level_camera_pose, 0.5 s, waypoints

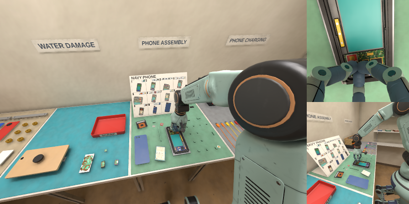R 145 543 387, 0 100 0, -87 1 50, 1, tips 0 -8 146, 6 4 146, -8 6 146. Base. Camera 576, 0 64 77, 100 0 0
R536636347500600500413501550001t500500500i500500500m500500500 B500500500

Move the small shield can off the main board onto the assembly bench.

R536634357500600500427501569000t500503499i497498498m504496497
